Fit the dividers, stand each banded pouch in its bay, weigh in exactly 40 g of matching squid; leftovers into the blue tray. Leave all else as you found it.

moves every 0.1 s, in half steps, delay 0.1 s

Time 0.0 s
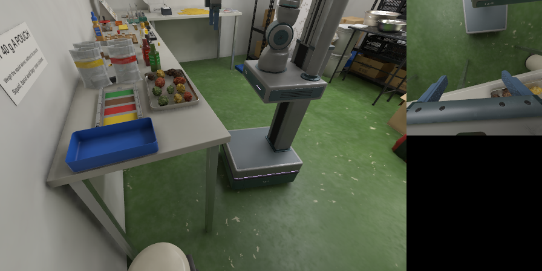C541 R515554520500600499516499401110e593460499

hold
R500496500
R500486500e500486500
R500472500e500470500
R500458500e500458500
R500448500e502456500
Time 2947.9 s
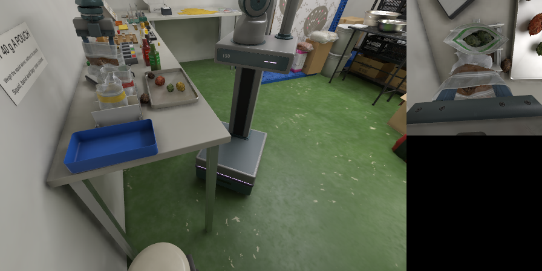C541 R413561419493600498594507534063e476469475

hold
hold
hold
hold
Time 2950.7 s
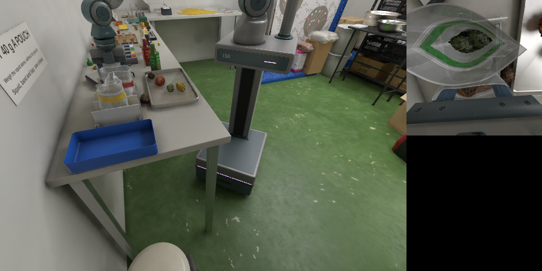C541 R417583420497600498594504534063e471478474

R499512502
R499522502
R499530502
R499526502
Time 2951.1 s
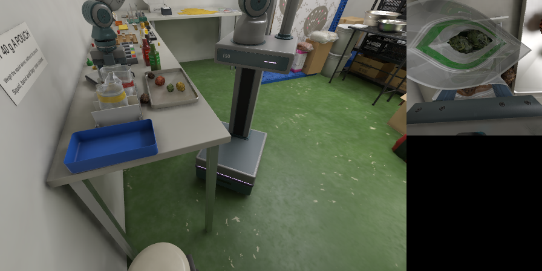C541 R417584420497600498594504534063e471479474

R499516502
hold
hold
hold
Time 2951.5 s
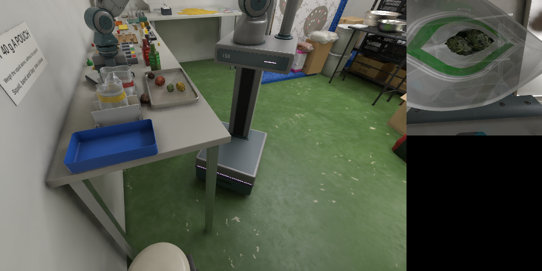C541 R417589420497600498594504534063e470481473

hold
hold
hold
hold
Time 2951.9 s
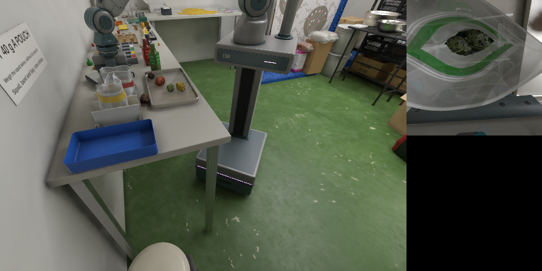C541 R417589420497600498594504534063e470481473

hold
hold
hold
hold
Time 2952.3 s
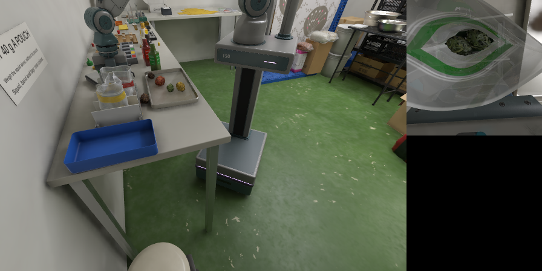C541 R417589420497600498594504534063e470481473

hold
hold
hold
hold
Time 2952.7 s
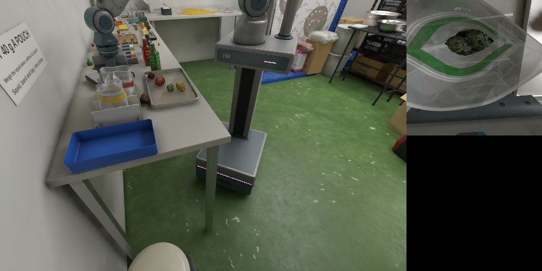C541 R417589420497600498594504534063e470481473

hold
hold
hold
hold
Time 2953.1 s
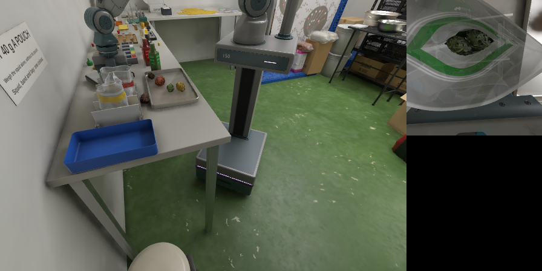C541 R417589420497600498594504534063e470481473

hold
hold
hold
hold
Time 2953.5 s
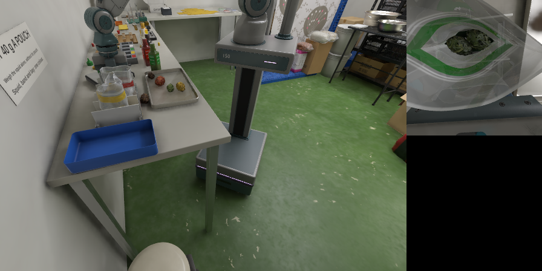C541 R417589420497600498594504534063e470481473

hold
hold
hold
hold
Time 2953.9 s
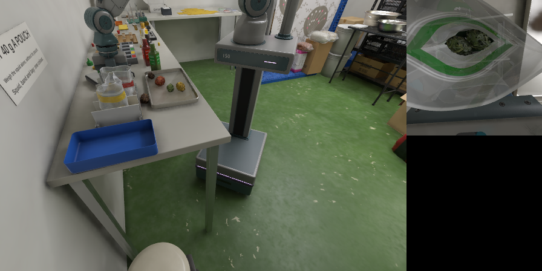C541 R417589420497600498594504534063e470481473

hold
hold
hold
hold
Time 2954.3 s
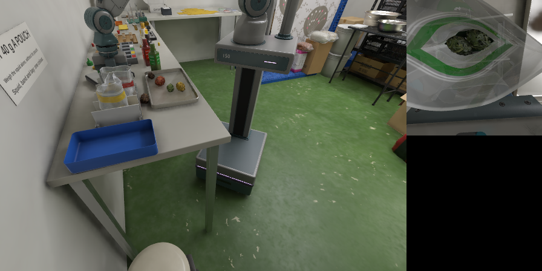C541 R417589420497600498594504534063e470481473

hold
hold
hold
hold
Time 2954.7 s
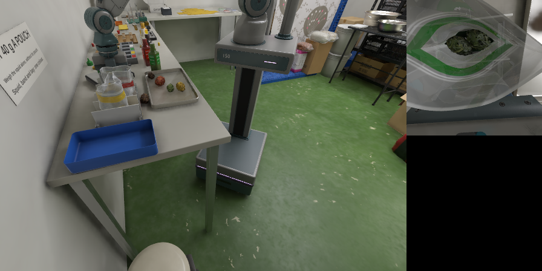C541 R417589420497600498594504534063e470481473

hold
hold
hold
hold
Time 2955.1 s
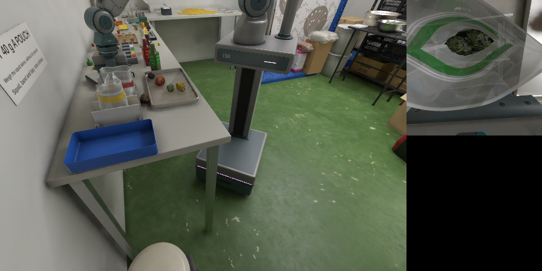C541 R417589420497600498594504534063e470481473

hold
hold
hold
hold
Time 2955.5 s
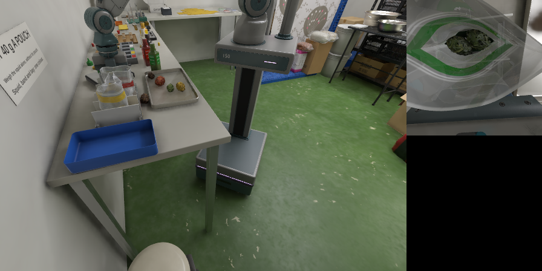C541 R417589420497600498594504534063e470481473

hold
hold
hold
hold
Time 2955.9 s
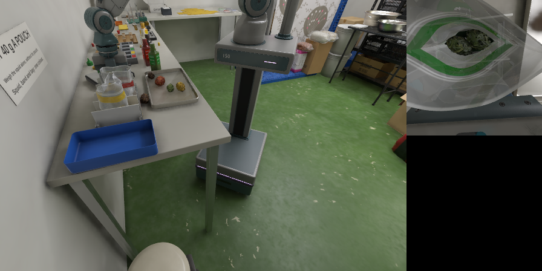C541 R417589420497600498594504534063e470481473

hold
hold
hold
hold
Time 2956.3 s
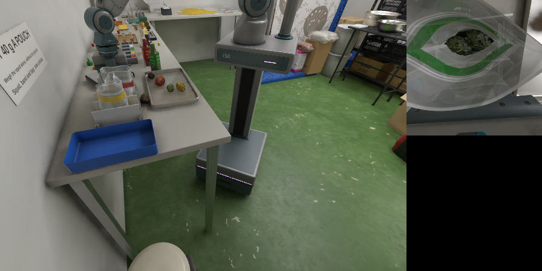C541 R417589420497600498594504534063e470481473

hold
hold
hold
hold
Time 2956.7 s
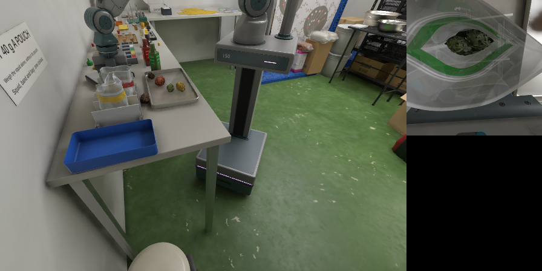C541 R417589420497600498594504534063e470481473

hold
hold
hold
hold
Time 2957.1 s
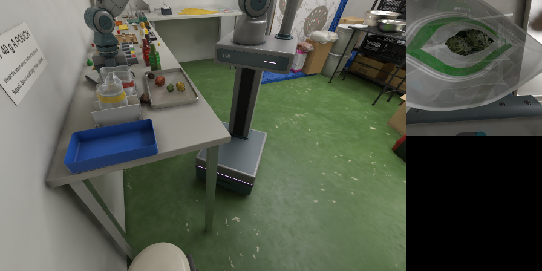C541 R417589420497600498594504534063e470481473

hold
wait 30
R500478500
R500456500
R501442498
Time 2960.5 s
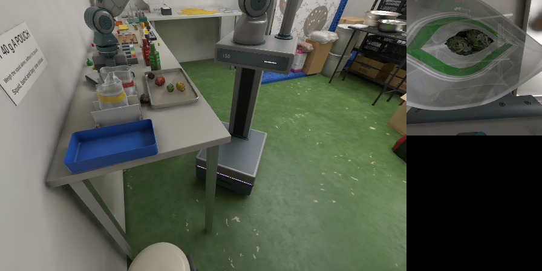C541 R417588420497600499594503534063e470480474

R504444495
R505448491
R503452488
R502468492
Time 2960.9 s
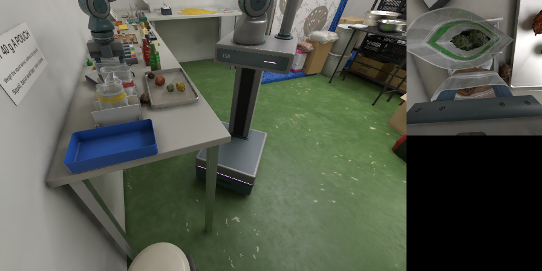C541 R417576419497600499594504534063e473474474

hold
hold
hold
hold
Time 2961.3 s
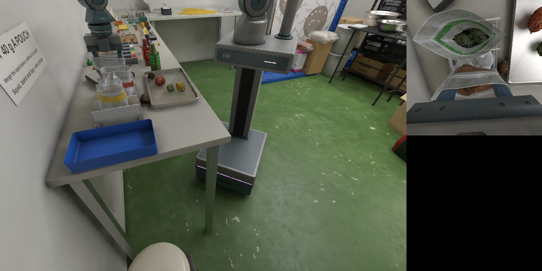C541 R418572418497600499594504534063e474472474

hold
hold
hold
hold
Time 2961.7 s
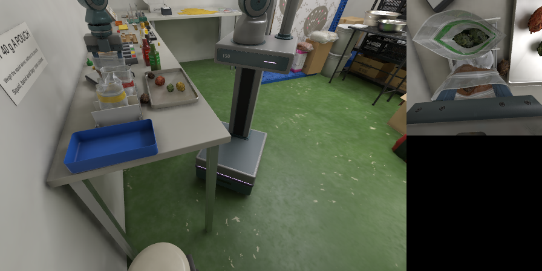C541 R418572418497600499594504534063e474472474

hold
hold
hold
hold
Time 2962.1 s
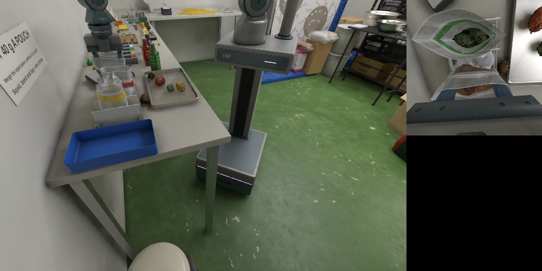C541 R418572418497600499594504534063e474472474

hold
hold
hold
hold
